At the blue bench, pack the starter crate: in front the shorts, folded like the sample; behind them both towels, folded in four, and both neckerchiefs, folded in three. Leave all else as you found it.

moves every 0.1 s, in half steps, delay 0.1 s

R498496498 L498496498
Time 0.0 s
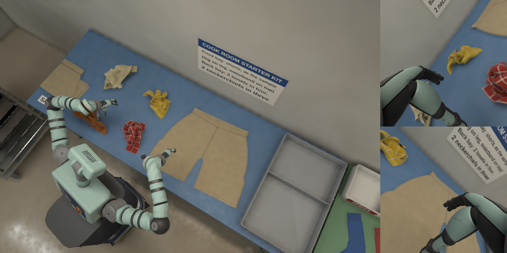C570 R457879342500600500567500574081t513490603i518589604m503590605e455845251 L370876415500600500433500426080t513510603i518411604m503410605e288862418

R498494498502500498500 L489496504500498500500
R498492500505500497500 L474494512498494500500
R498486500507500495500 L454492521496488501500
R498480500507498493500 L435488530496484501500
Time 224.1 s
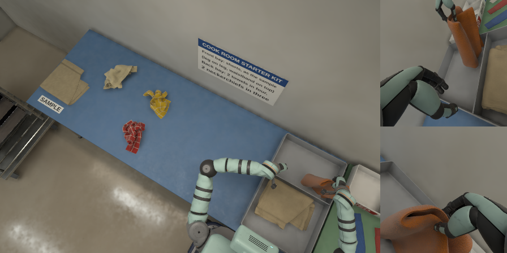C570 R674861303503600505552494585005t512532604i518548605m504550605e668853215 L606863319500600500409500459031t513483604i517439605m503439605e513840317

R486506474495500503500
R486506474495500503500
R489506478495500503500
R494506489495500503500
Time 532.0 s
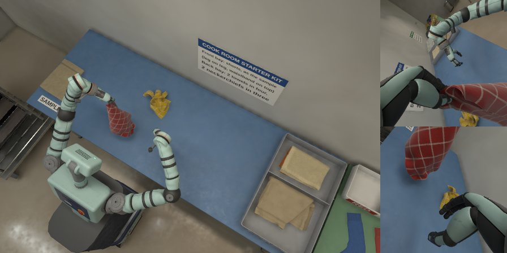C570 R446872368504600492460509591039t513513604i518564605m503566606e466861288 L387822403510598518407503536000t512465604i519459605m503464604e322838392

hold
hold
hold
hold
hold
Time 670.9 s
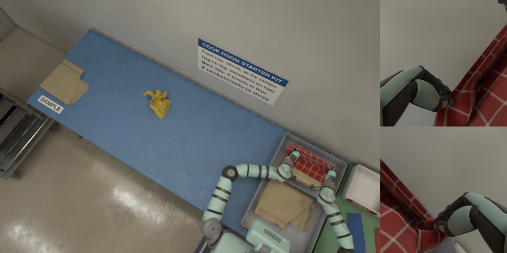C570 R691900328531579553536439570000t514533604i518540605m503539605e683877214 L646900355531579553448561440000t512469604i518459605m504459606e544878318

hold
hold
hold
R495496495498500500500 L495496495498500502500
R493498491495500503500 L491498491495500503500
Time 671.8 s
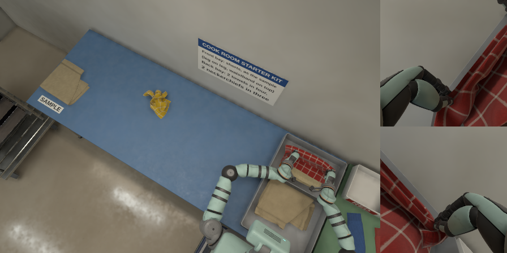C570 R689901325528584547538445575000t514533604i518540605m503539605e683875213 L644901352528584547446554436000t512469604i518459605m504459606e544877318

R489504482487500506500 L488504484487500508500e500490498
R491506482487500506500 L488504484487500508500
R490506484487502508500 L488504484487500508500
R490506484487502508500 L488506484487500508500
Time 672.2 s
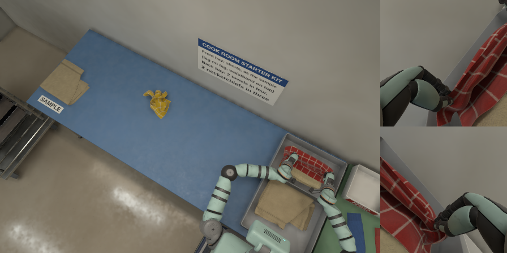C570 R687904321523589539541455580000t514533604i518541605m503539605e683872212 L642903348523590538443544431000t512469604i518459605m504459606e543875318

R490506484487500508500 L488508486487500508500
R490506486487500508500 L490508486487500508500
R492506489489500506500 L492506489489500506500
R493504491491500505500 L493504491491500505500
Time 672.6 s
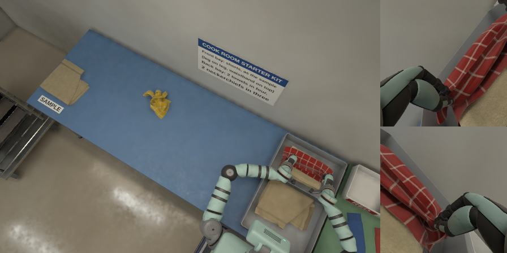C570 R685906318517594529544467584000t514533604i518541605m503539605e683870212 L640906344517594528441533427000t512469604i518459605m504459606e543874318

L495500495
hold
hold
hold
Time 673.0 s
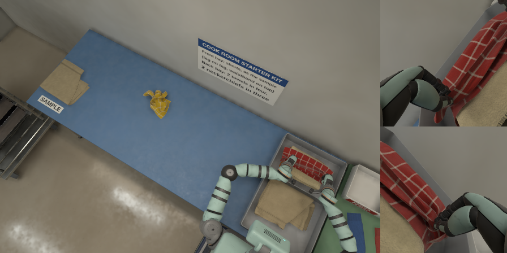C570 R684906317516595527544469584000t514533604i518541605m503539605e683870212 L639906344516595527440531426000t512469604i518459605m504459606e543874318

hold
hold
R497498495498500502500 L495498495498500502500
R495500491496500501500 L493498493
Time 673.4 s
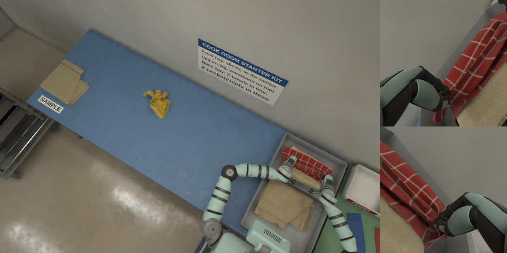C570 R684906317516595527544469584000t514533604i518541605m503539605e683870212 L639907344516595526440530426000t512469604i518459605m504459606e543874318

R493498491496500501500 L493498493498500502500
R493498493495500503500e497496506 L493498493495500503500
Re497496504
hold
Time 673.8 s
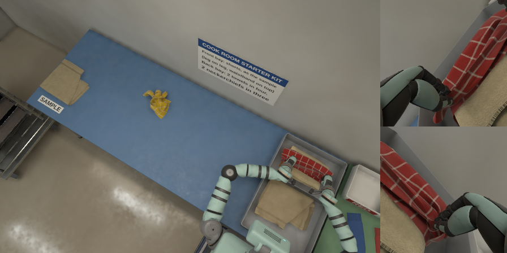C570 R683907316514596524544473585000t514533604i518541605m503539605e683869212 L639907342514596524440527425000t512469604i518459605m504459606e543874318

R498496498
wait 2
Rt504533481i497477486 Lt506466482i496524486
Rt501520490i499489494m501500497 L496498499t504479491i498512494m500504496
R498498498498500500500t499493500i500513502m500520502 L496498499498500500500t501506500i500487501m499482501
Rt499473500i501528501m500529501 Lt501526501i501469501m500473500
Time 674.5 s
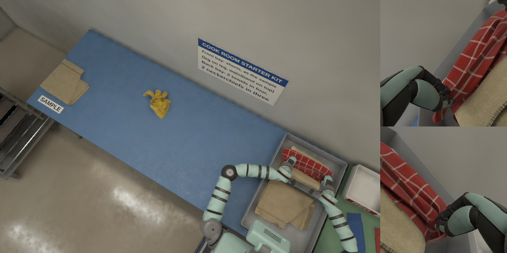C570 R683907316514596524544473585000t513534604i515543605m503542605e683868212 L639907342514596523440527425000t512468604i518458605m503457606e543874318

Rt501468501i503531500m500530500 Lt501530500i500467500m500470499
R496496499498500502500t500475500m500519499 L496496497498502502500t500524500i499476499m501481498
Rt500489499 Lt500510499
Rt500497500 L498496498i499498499
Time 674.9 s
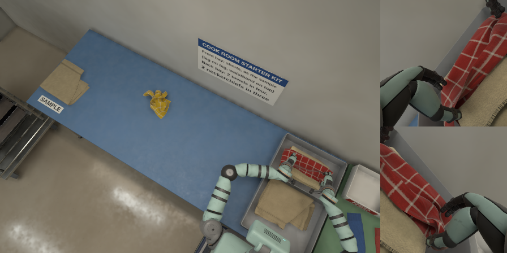C570 R683907316513597522545475586055t513505605i518573606m503573606e683868212 L638907342513597522439525425055t513495605i518426606m504427605e543874318

Ri500501500 Lm500499500
R498496498498500502500 L498496498498500502500
Ri500499500
Ri500499500
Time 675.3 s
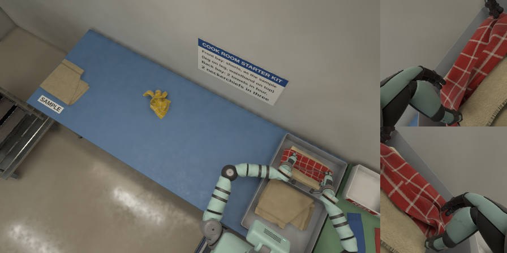C570 R683907316512597521545476586058t512504605i518575605m503574605e682868212 L638907342512597521439524425058t513496604i517426605m504426605e543874318

hold
R496496497498500500500 L496496497498500500500
L496498497498500502500
R498496500498500502500
R498496500
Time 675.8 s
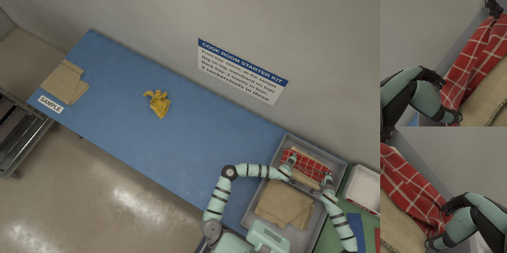C570 R683907316512597520545477586058t512504605i518574605m503574605e682868213 L638907342511597520438522424058t513496604i517426605m504426605e543874317

R496496497 L498496500498500500500
hold
R496496497498500500500 L496496497
R498496500498500502500 L496496497498500502500
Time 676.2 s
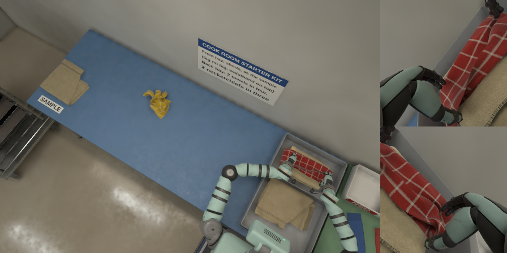C570 R683907315511598519545478586058t512504605i518574605m503574605e682868213 L638907342511598519438522424058t513496604i517426605m504426605e543874317

R498496500
hold
hold
hold
hold
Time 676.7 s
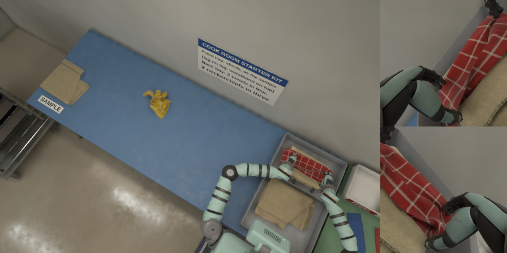C570 R683907316511598518545479587058t512504605i518574605m503574605e682868213 L638907342511598518438520424058t513496604i517426605m504426605e543873317

hold
R496496499 L496496497
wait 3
R495490493498500500500 L495490495
R491482491 L491482491498500502500
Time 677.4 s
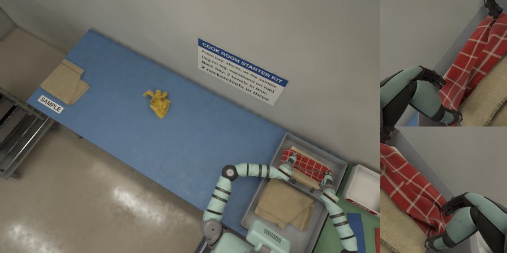C570 R683906315510598517545480587058t512504605i518574605m503574605e682867213 L638906342511598518438520424058t513496604i517426605m504426605e543873317

R490472488498500502500 L490472488496500501500
R492466487495500503500 L490466488495498503500
R496462489491500505500 L493462491493500505500
R499460496489500506500 L498462498489500506500
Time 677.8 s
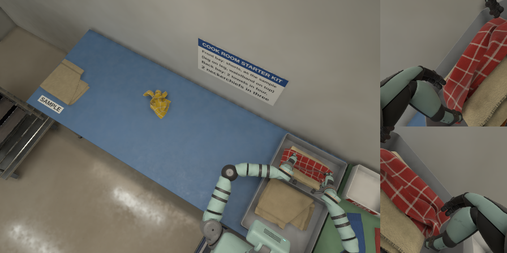C570 R682901313509598515546483587058t512504605i518574605m503574605e682865212 L636901340508599515438517423058t513496604i517426605m504426605e543870317

R500462500489500506500 L498464502487500506500
R502462500487500508500 L498462502489500506500
R502460500487500508500 L497460504489500508500
R504460501487500508500 L497460506487500508500
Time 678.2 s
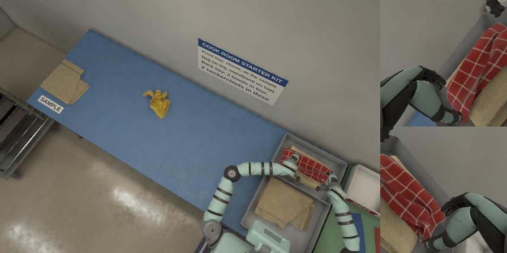C570 R682893313503600505546494589058t512504605i518574605m503574605e679861215 L636893340503600505438506422058t513496604i517426605m504426605e546866315

R504460501487500506500 L497462506487500508500
R506462503487500506500 L496460510489500508500
R507460505487500506500 L496460512489500508500
R509460507489500508500 L498462512489500506500
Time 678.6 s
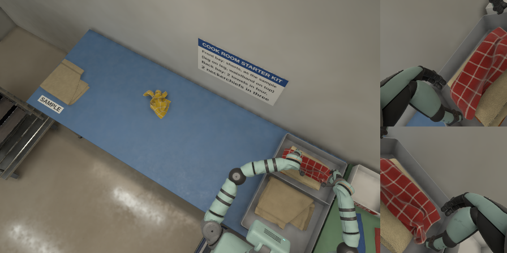C570 R684884314496600493546508588058t513504605i518574605m503574605e673857223 L636884342496600494438492422058t513496604i517426605m504426605e553861309

R507468507491500507500 L498468510491500505500
R505478505493500503500 L497476506493500503500
R502486500 L496486501
hold
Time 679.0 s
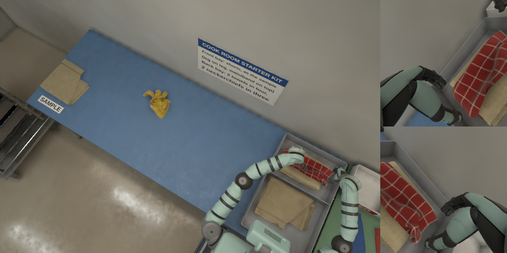C570 R686879315493599488545514588058t513504605i518574605m503574605e669855229 L636879344493599488438486423058t513496604i517426605m504426605e559858304

R496496497 L496498497500500500500
L496498497
hold
hold
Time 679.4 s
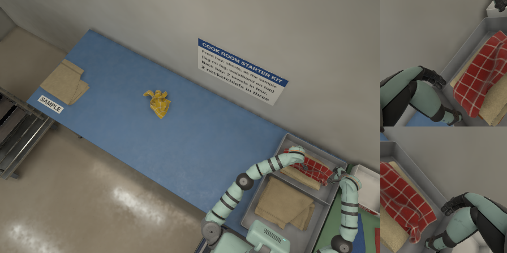C570 R686879315493599488546514588058t513504605i518574605m503574605e668855229 L636879344493599488438486423058t513496604i517426605m504426605e560858303

hold
L493498495
R497498495
hold
hold
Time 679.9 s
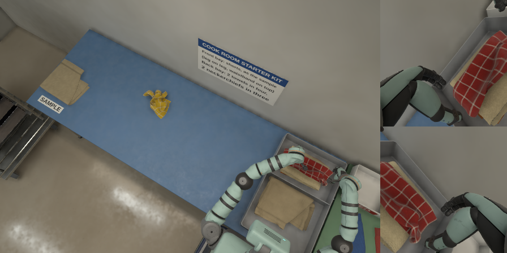C570 R685879315493599488546513588058t513504605i518574605m503574605e669855229 L636879344493599488438486423058t513496604i517426605m504426605e559858304

hold
R493504503502502498500t500503500i500496500m500495500
R491512507507502495500 L494498497
R489520508511502492500t500503500i500496500
R486526510513502492500t500503500
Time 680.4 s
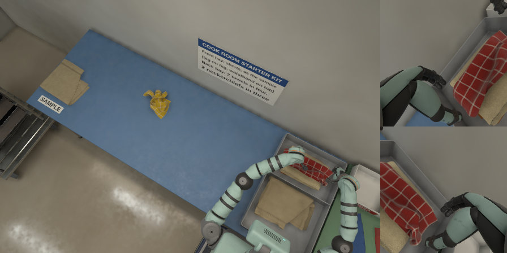C570 R685882316495600492547509588052t513506605i518571605m503570605e671856227 L636879344493599488438486423058t513496604i517426605m504426605e559858304

R486530512515502492500i500498500m500499500e512510488
R484532510518502491500t501513499i500491499m500495499e514510486
R485530508518502491500t500499500i500499500m501500500e514516486
R487534508516502490500t500499500i500502500m500501500e513524494
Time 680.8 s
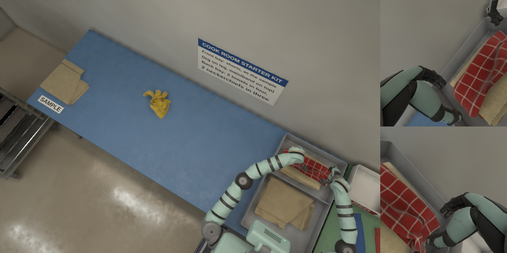C570 R682888319501600502549497587045t513510605i518568605m503568605e673857223 L636879344493599488438486423058t513496604i517426605m504426605e559857304

R489532508516504490500
R489534504515504492500
R487532504513502492500
R488530502511500494500
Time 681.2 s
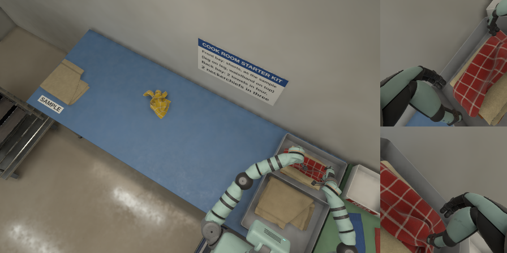C570 R681896321508599514550483585047t513509605i518569605m503569605e677861220 L636880344493599488438486423058t513496604i517426605m504426605e559858304

R490524500507500497500
R494518501
R496508501
hold
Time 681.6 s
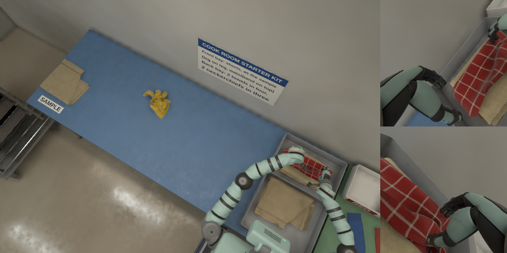C570 R679902322511597519550477584047t513509605i518569605m503569605e678864220 L636879344493599488438486423058t513496604i517426605m504426605e559858304

hold
R497498495t500502500i500497500m500497500
R496500497t500504500i500495500m500495500
R498502498
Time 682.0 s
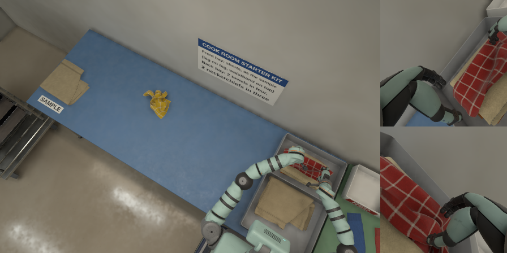C570 R679903322511597519550478584046t513510605i518568605m503568605e678864220 L636879344493599488438486423058t513496604i517426605m504426605e559858304

R498502498502500498500t500504500m500499500
R496500497t501516497i500491498m500495499
R496498497t500503500i500498500m500499500
R496500497t500499500i500501500
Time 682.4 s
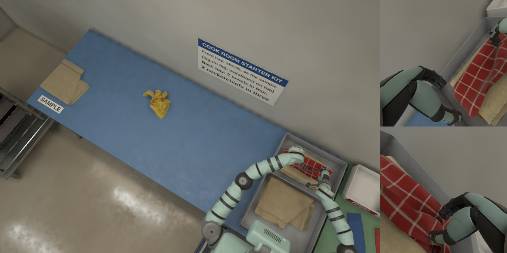C570 R679904322512597520549476584030t513519604i518561605m503563605e678865220 L636879344493599488438486423058t513496604i517426605m504426605e559858304

R496500497
Rm500501500
hold
Rt500499500
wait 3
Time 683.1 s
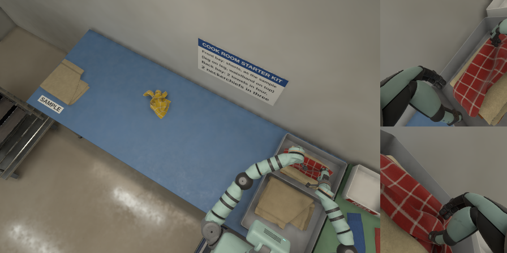C570 R679905322512597520549476584036t513515604i518564605m503564605e678865220 L636879344493599488438486423058t513496604i517426605m504426605e559858304

hold
R498496500
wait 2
R498500500
R498502500
R496504497
R496504497
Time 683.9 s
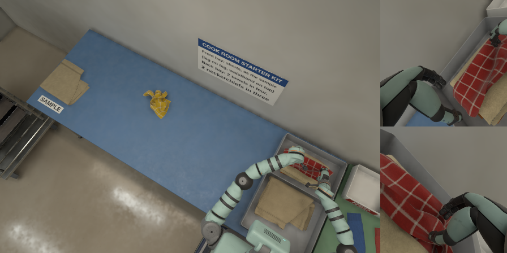C570 R679905322512597520549476584036t513515604i518564605m503564605e678866220 L636879344493599488438486423058t513496604i517426605m504426605e559858304

R498504498
R498504498
R498504498
R496504499
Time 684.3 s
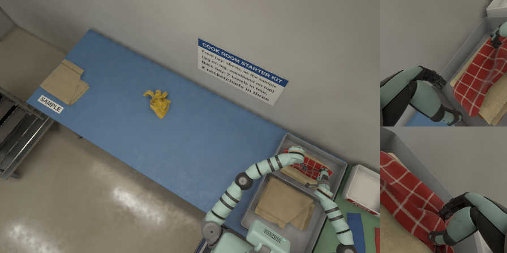C570 R679907322512597520549476584036t513515604i518564605m503564605e679866220 L636879344493599488438486423058t513496604i517426605m504426605e559858304

R496504499
R498504498
R498504498
R498504498
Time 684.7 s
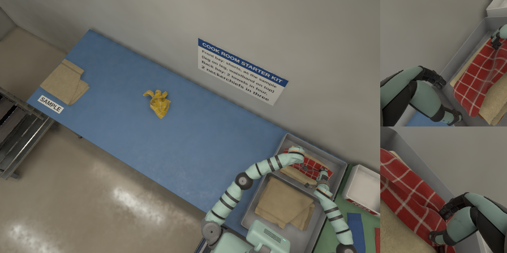C570 R679909322512597520549476584036t513515604i518564605m503564605e679867220 L636879344493599488438486423058t513496604i517426605m504426605e559858304

hold
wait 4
Rm501501501
hold
hold
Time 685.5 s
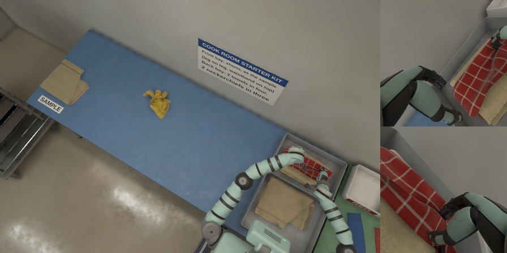C570 R679909322512597520549476584037t513515604i518564605m504565606e679868220 L636879344493599488438486423058t513496604i517426605m504426605e559858304

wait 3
Rm499499499
R496498499
hold
R498500500
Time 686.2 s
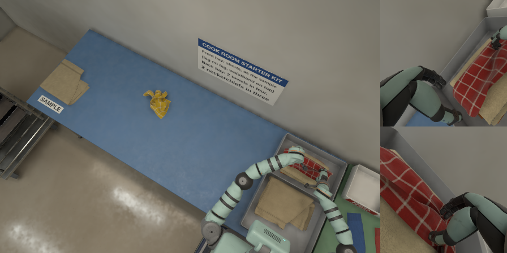C570 R679910322512597520549476584037t513515604i518564605m503564605e679868220 L636879344493599488438486423058t513496604i517426605m504426605e559858304

R498502498
R498502498
R498502498
R496502499
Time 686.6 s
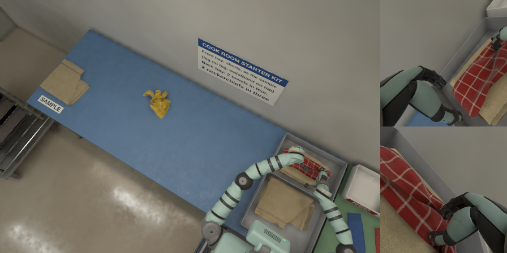C570 R679910322512597520549476584037t513515604i518564605m503564605e679868220 L636879344493599488438486423058t513496604i517426605m504426605e559858304

hold
R498498498
R498498498t500499500
hold
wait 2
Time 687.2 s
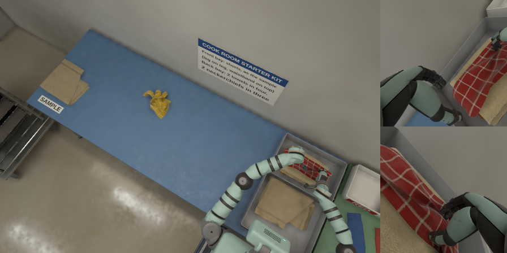C570 R679911322512597520549476584037t513514604i518564605m503564605e679868220 L636879344493599488438486423058t513496604i517426605m504426605e559858304

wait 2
Rt500505500i500496500m500496500
R496498497
R497498495i500496500m500495500
R497496495t500504500i500496500m500495500
R497496495t500504500i500496500
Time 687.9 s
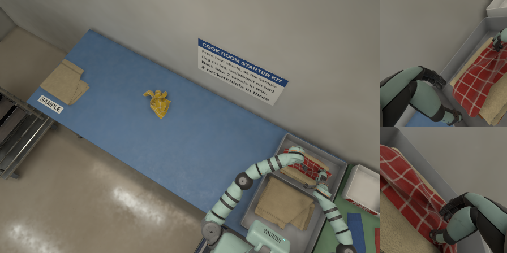C570 R678911321512597520549476584028t513518605i518560605m503559605e679868220 L636879344493599488438486423058t513496604i517426605m504426605e559858304

R497498495t500504500i500496500m500495500
R497498495t500505500i500496500m500495500
R497496495t500505500i500496500m500495500
R497496495t500505500i500496500m500495500
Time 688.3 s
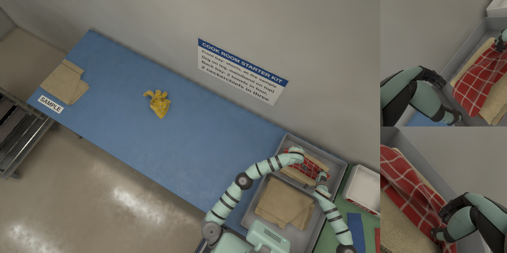C570 R678911321512597520549476584021t513522605i518555605m503555605e679868219 L636879344493599488438486423058t513496604i517426605m504426605e559858304

R495498495t500505500i500496500m500495500
Rt500506500i500495500m500495500
R496498497t500506500i500495500m500494500
R497496495t500506500i500495500m500494500
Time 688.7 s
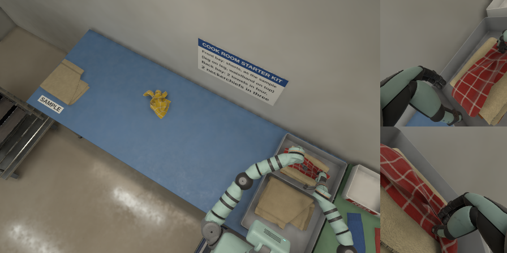C570 R678911320512597520550476584011t513527605i518551605m503550606e680868219 L636879344493599488438486423058t513496604i517426605m504426605e559858304

R497496495t500507499i500494500m500494499
Rt500507499i500494500m500493499
R495498495t500508499i500493499m500493499
Rt500505499i500492498m501493499
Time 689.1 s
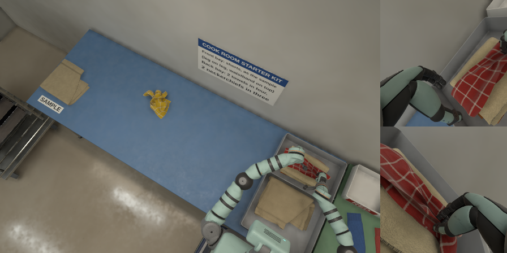C570 R677911320512597520550476584003t513531605i518547607m503545607e680868218 L636879344493599488438486423058t513496604i517426605m504426605e559858304

R497498495t500502499i500492498m501493499
R497498495t501517494i498488496m501492496
Rt503531486i497480491m501489493
R496498497t505540477i497474485m501486490
